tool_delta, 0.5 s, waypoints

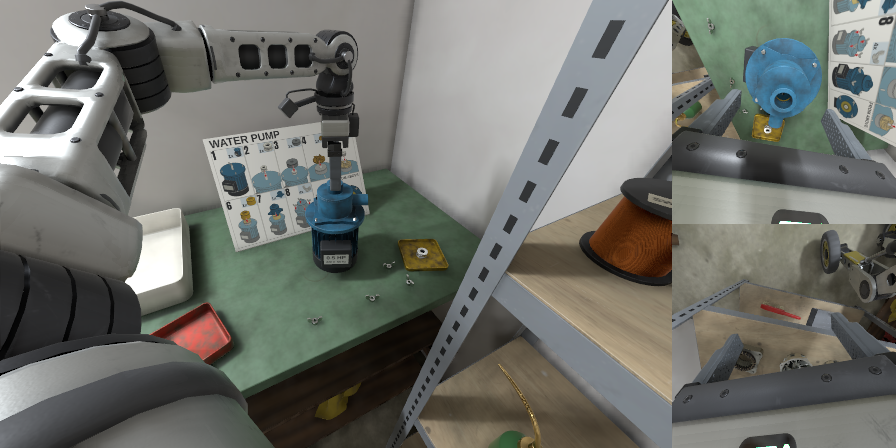R 338 473 -394, 0 100 0, -78 0 63, 110. L -3 264 504, 0 100 0, -3 0 100, 100. Base. Head 39 39. Camera 519, 0 63 78, 100 0 0

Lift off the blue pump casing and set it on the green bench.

R500500500 L500499571500500501500 B500500500
